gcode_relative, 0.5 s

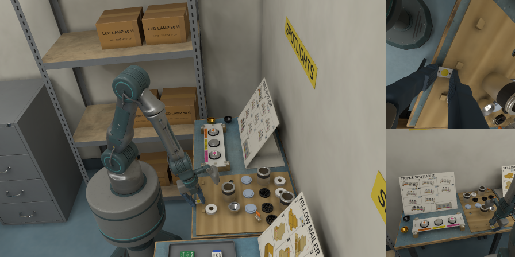R 363 -126 12, 25 2 -97, 96 8 25, 28. Base. Camera 389 -1159 1183, -2 80 -60, 99 -5 -10

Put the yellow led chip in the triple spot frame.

G91 G1 X1.8 Y5.4 Z31.7 A0.0 B-0.1 C2.2 S25.9
